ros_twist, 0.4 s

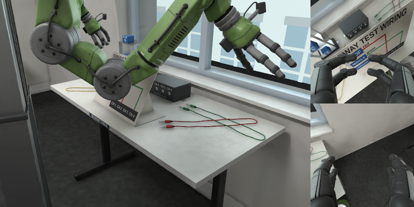R 539 -390 419, 65 -28 -71, -22 -96 18, 126, tips 18 -74 147, 18 74 147, -18 74 147, -18 -74 147. L 308 496 328, 54 -3 -84, -32 -93 -16, 23, tips 18 20 131, 18 -19 130, -18 -19 130, -18 20 130. Base. Camera 14 -929 609, 34 86 -39, 93 -37 0

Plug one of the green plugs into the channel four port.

right_twist: {linear: {x: -0.001, y: -0.001, z: 0.000}, angular: {x: 0.00, y: 0.00, z: 0.00}}
right_gripper: {position: 0.126}
right_thumb: {thumb_x: 0.000, thumb_y: 0.000, thumb_z: 0.000}
right_index: {index_x: 0.000, index_y: 0.000, index_z: 0.000}
right_middle: {middle_x: 0.000, middle_y: 0.000, middle_z: 0.000}
right_ring: {ring_x: 0.000, ring_y: 0.000, ring_z: 0.000}
left_twist: {linear: {x: -0.001, y: -0.001, z: 0.001}, angular: {x: 0.00, y: 0.00, z: 0.00}}
left_gripper: {position: 0.024}
left_thumb: {thumb_x: 0.000, thumb_y: 0.000, thumb_z: 0.000}
left_index: {index_x: 0.000, index_y: 0.000, index_z: 0.000}
left_middle: {middle_x: 0.000, middle_y: 0.000, middle_z: 0.000}
left_ring: {ring_x: 0.000, ring_y: 0.000, ring_z: 0.000}
cmd_vel: {linear: {x: 0.062, y: -0.030}, angular: {z: -0.632}}
